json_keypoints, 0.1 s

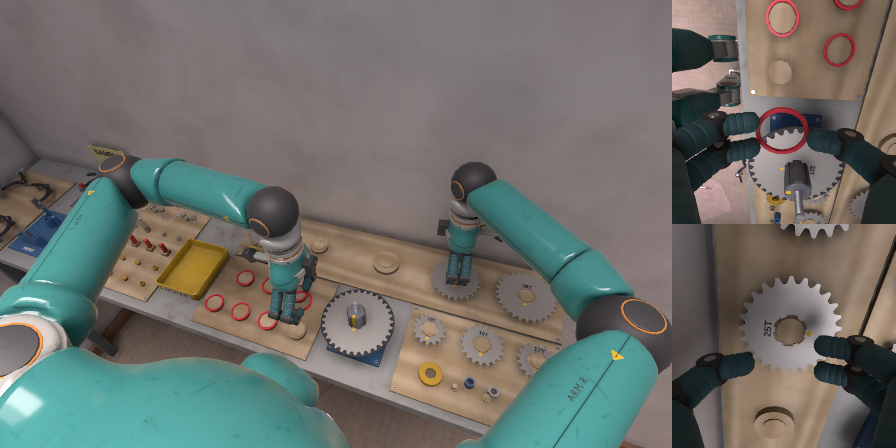R 531 -197 50, 0 1 -100, -98 -18 0, 45, tips 0 -31 129, 12 30 131, -12 31 130. L 316 49 126, -1 -1 -100, 100 -1 -1, 35, tips 0 26 129, 12 -26 130, -12 -26 131. Base. Camera 12 -206 749, 59 31 -74, 36 -93 -10
{"right": {"points": [530.9, -198.1, 169.9, 562.7, -190.8, 49.9, 498.9, -202.6, 49.8], "thumb": [0.0, -31.3, 129.3], "index": [11.5, 30.4, 130.9], "middle": [-11.5, 30.9, 130.5]}, "left": {"points": [317.5, 49.8, 246.2, 343.3, 48.9, 125.8, 288.3, 49.3, 126.5], "thumb": [0.0, 26.1, 129.4], "index": [11.5, -26.1, 130.5], "middle": [-11.5, -26.0, 130.5]}, "base": [0.0, 0.0, 0.000]}

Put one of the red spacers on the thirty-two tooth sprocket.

{"right": {"points": [530.9, -198.1, 170.3, 562.8, -190.7, 50.3, 498.8, -202.5, 50.2], "index": [11.5, 30.1, 130.5], "middle": [-11.5, 31.3, 130.5]}, "left": {"points": [326.8, 11.8, 280.2, 345.0, 11.0, 159.9, 304.8, 11.3, 160.5], "thumb": [0.0, 22.4, 128.1], "index": [11.5, -23.9, 129.5], "middle": [-11.5, -23.8, 129.6]}}
